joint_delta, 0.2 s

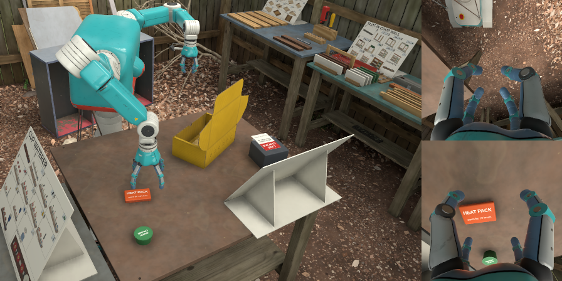R joints 27 128 -67 124 108 -41 46, 220 -558 836, 0 1 -100, 73 -68 0, 117, tips 0 -65 123, 67 0 123, 0 65 123, -66 0 123. L joints 75 65 -62 126 93 -92 32, 373 220 912, 0 -1 -100, -71 70 -1, 47, tips 0 30 124, 30 0 123, 0 -30 123, -31 0 123. Torso joints 373. Base. Camera 286 -1617 1706, 11 83 -55, 99 -7 9

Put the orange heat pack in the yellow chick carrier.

R508538424491550541327496t500501500i496500500m500497500r503500500 L500499500499500500499501i500500500m500499500r500500500 B500500500
